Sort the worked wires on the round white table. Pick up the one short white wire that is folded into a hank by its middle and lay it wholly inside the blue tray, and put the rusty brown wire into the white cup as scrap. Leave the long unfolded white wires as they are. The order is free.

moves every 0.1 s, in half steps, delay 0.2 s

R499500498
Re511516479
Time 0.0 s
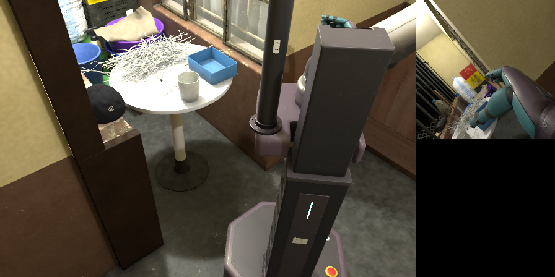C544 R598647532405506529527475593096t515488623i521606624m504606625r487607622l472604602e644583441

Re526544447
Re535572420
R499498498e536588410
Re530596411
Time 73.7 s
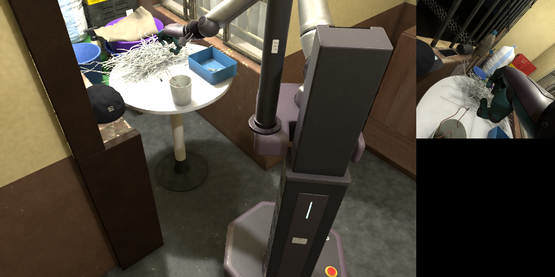C544 R455673550468591526422459548014t517526606i517568608m507544574r490540566l478539560e561580512

R483526510482476467500
R483526510482476467500
R482530509482478467500
R485538509483478468500
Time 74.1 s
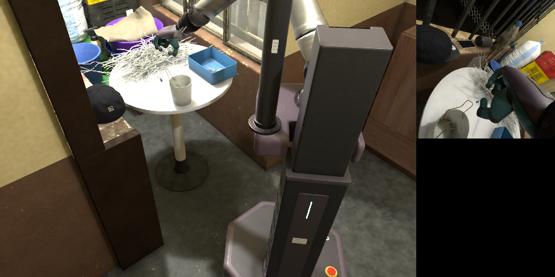C544 R452679552485598511410482539014t517526606i517567608m507544574r490540566l479539560e545576503

R488544507485482472500
R493550504490488480500
R497548499
R501534497
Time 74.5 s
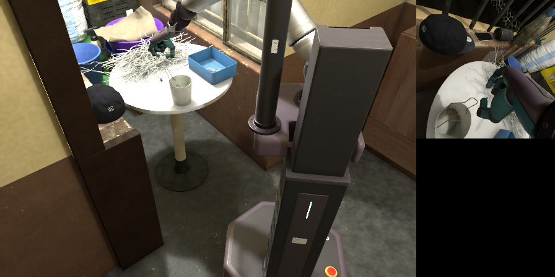C544 R449685553504600500404504527014t517526606i517567608m507544574r490540566l479539560e530583500

hold
hold
hold
R508514498i500499500
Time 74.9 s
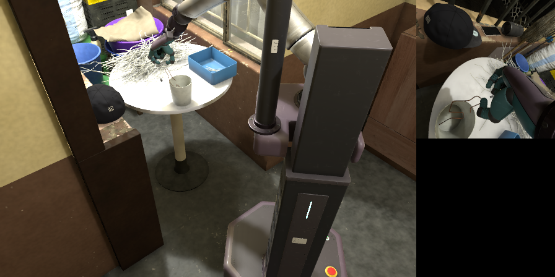C544 R449692553509600498404509525014t517526606i517567608m507544574r490540566l479539560e526588502

R512528497t500503499i500497499m500500499r500500499l500500499
R515536498t500503500i500498500m499500500r500501500l500500499
R511532498t500502499i500498499r500500499
R505520497t500499500i500500501m500500501r500500501l500500501
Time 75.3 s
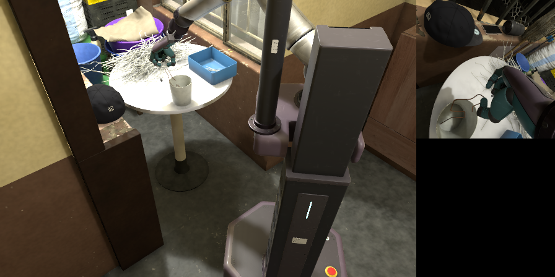C544 R450695553508600498404509525012t517528606i517565608m507544574r490540566l479539559e527589503

R502508496t500500501i500501500
Rt500500501
hold
Rr500500499
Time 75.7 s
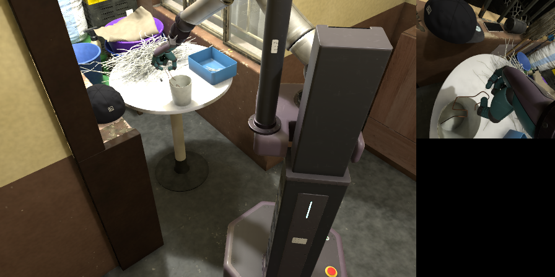C544 R451699553508600498404509525011t517528606i518565608m506543574r490540567l479539560e527591504

Rt500505500i500495500
hold
Ri500495500
Ri501495500
Ri500495500
Rt501501500i501495500
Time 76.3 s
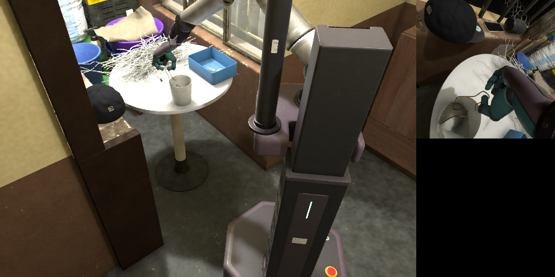C544 R451699553508600498404509525004t517533607i518561608m506544574r490540566l479539560e527591504

Rt500503500i500495500
Rt500503500i501495500
Rt500504499i501495499
Ri501495499
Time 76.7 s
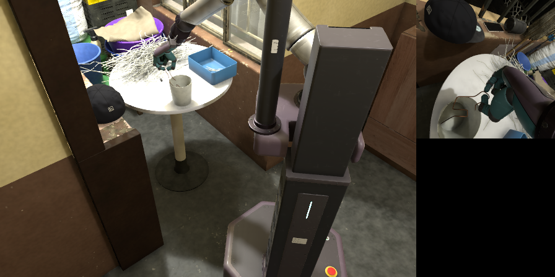C544 R451699553508600498404509525000t518535607i519555608m506544574r490540566l479539560e527591504

Rt500503500i500495499
Rt500504500i500496499
Rt500505500
Rt500506499
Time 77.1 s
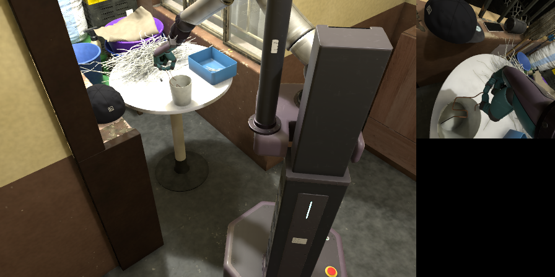C544 R451699553508600498404509525000t517538607i519550608m506544574r490540566l479539560e527591504

Rt500502498l500500499
Rt501504497i501495496m500500498r500500499l500500498
R507494496501498506500t501505496i502493495m500500497r500500497l501500497
R517486494505498516500m500500497
R533480492508500525500m500500497r500500497l501501497
R542474488511500533500m500500497r500500497
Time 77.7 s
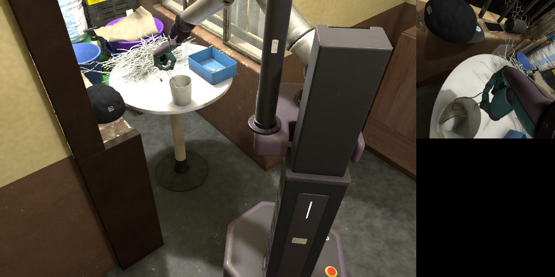C544 R451699553508600498403508525000t518540607i519549608m507544573r490540565l479539558e528591505

R547476485511500538500m500500497l500500498
R547478485511500540500m500500497r500500497l500500498
R541480487511500538500t501506497i501495497m500500497l500500498
R534482491511500533500m500500497r500501497l500501498
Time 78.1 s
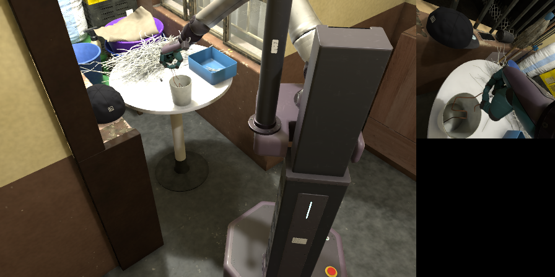C544 R457696552489599504404489524000t517539607i520549607m507544569r490540561l479540555e548589515

R524486493507500524500m500500497l500501498
Rm500500497r500501498l500501498
Rm500501498r500501499
R501500497r500501499l500501499
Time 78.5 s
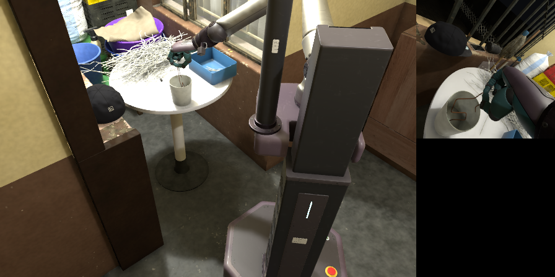C544 R462693550470595510408468523000t517539607i519549608m507544565r490541558l478541553e576602526

Rr500501499
Rr499501499
Rr499501499
hold
R502510496499500494500r500501500
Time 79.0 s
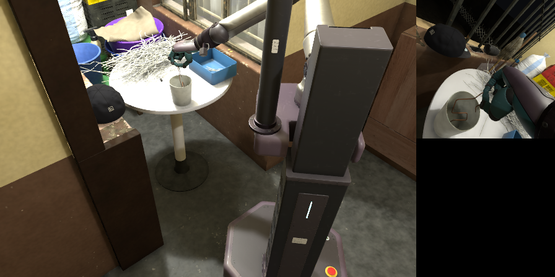C544 R463692550468594510409466523000t517539607i520549608m507545563r490542556l478542551e578605527

R504522495497500488500
R503530493495500484500
R504530495494500483500
R504530495493500481500
R504530495495500480500
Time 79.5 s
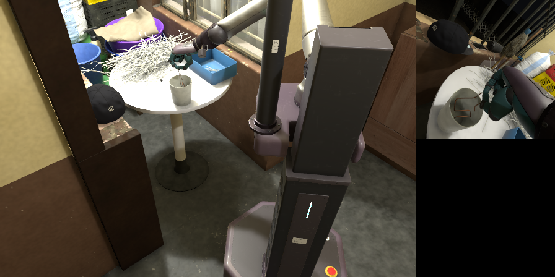C544 R463696550474596509407472523000t517539607i520549608m507545563r490543556l478542551e573601526

R506532494495500480500
R506528494497500483500
R505516497498502489500
R503506498499502494500
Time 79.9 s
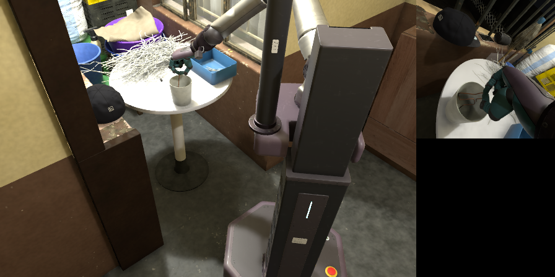C544 R464702549485599505404485524000t517539607i520549608m507545563r490543556l478542551e560595522

hold
hold
hold
R504510495499500494500
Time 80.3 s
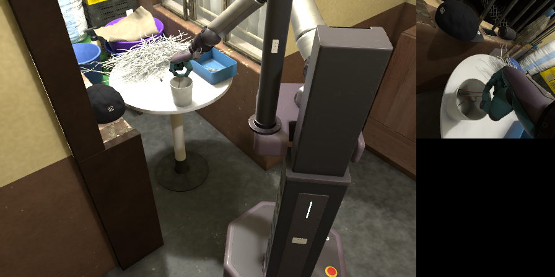C544 R465704549490599503404490525000t517539607i520549608m507545563r490543556l478542551e555593519

R506518494497500488500e447486474
R506522494495500484500e437486470
R506522494496500486500e445494475
R507524496e466506490
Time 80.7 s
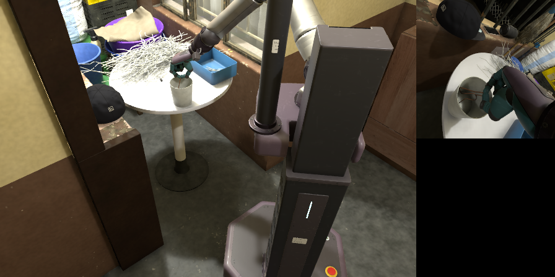C544 R465706548494600502403494525000t517539607i520549608m507545563r490543556l478542551e551592518

R505524497e482514501
R502516499e492514507
R501510497
hold
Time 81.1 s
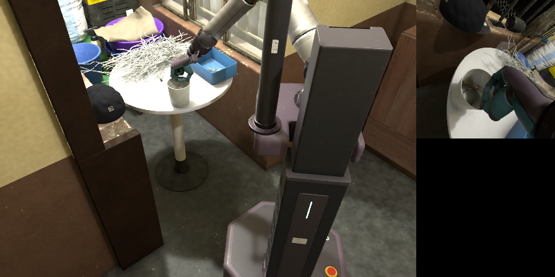C544 R466710548500600500403500525000t517539607i520549608m507545563r490543556l478542551e544592515

hold
hold
R503494498
R503490498
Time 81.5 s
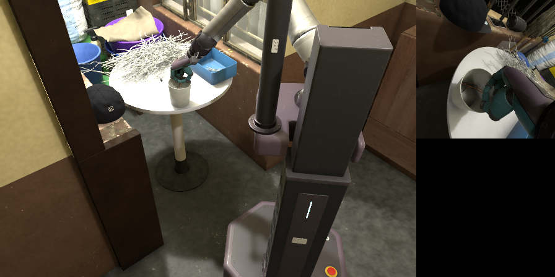C544 R466712548500600500403500525000t517539606i520549608m507545563r490543556l478542551e544593516

R502486499t501504498i501496497
R501486497i501497498m500500501r500500501l501499501
Rt501501499i500500499m500499503r500498502l501498502
Rt500497500i499507500m500498507r500499503l501499503
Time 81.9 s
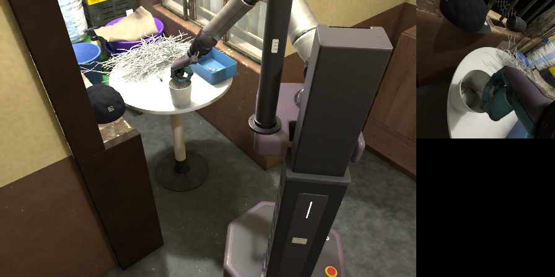C544 R466711548500600500403500525000t517539607i520549608m507545563r490543556l478542551e544592515

Rt500494500i498511500m499499509r500498507l501498504
R502498499t500494500i498511500r500499505l500499506
Rm500500502
Ri499502500m500500502r500500502l500500503
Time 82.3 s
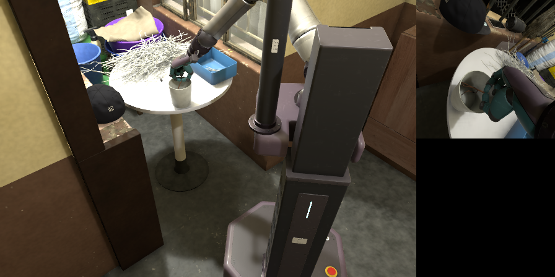C544 R466710548500600500403500525000t517537606i519555607m507543570r490541560l479540554e544591515

Rr500500502
R502496499r500500502
R501484497i500499500r500500502
R501468497t500494500i499506500
R499452491t499486500i498514500
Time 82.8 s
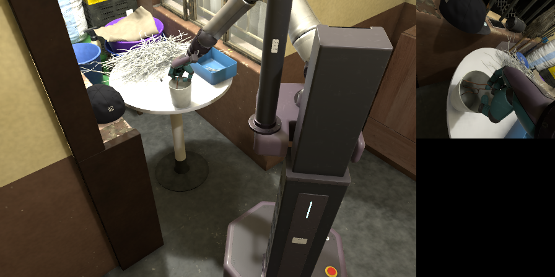C544 R466710548500600500403500525004t517533606i518562607m506543574r490540565l479539559e544591515

R499444487
R500446484t499492501
R499452482t500497500
R499468487t500499500
